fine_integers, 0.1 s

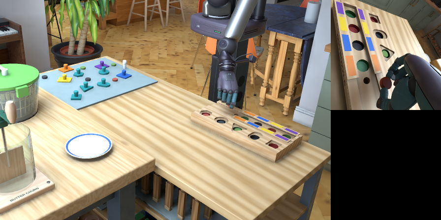R 407 372 67, 0 0 -100, 68 73 0, 11, tips 17 28 106, 18 64 108, 7 44 64, -10 42 57, -21 41 53. Base. Camera 1576 1157 751, -64 -62 -46, -71 70 4
40726,37209,6660,11521,29175,-28,1092,1735,2829,10618,1774,6393,10772,650,4449,6422,-1004,4189,5733,-2134,4105,5252,0,0,0

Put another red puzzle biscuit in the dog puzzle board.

40033,44071,6669,8278,30261,-39,730,1723,2974,10519,1777,5975,10617,652,4458,6424,-1052,4155,5753,-2079,4098,5259,-7,-7,0
